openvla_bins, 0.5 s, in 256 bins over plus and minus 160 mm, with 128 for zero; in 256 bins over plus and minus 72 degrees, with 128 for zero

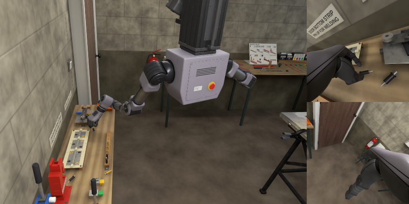R 349 -223 1924, -5 88 46, -46 -43 77, 96, tips 15 -12 123, 26 105 124, 5 106 125, -16 106 122, -40 102 103. L -441 178 1766, -8 86 50, 78 -26 57, 10, tips 15 -29 124, 22 -64 126, 5 -43 74, -11 -40 66, -27 -38 59. Base. Camera 1892, 5 -88 -46

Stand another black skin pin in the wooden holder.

128 128 128 128 128 128 255 128 128 128 128 128 128 128 128 128 128 128 128 128 128 128 127 146 137 128 128 128 21 127 127 128 128 129 128 128 128 128 128 128 129 128 128 129 128 128 128
